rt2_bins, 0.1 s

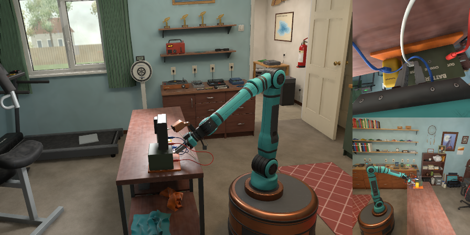R 665 202 60, 80 -3 -60, 4 100 0, 16. Base. Camera 770 1656 734, -7 -95 -31, -99 9 -5

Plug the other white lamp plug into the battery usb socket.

0 129 128 127 128 128 128 255 128 128 128
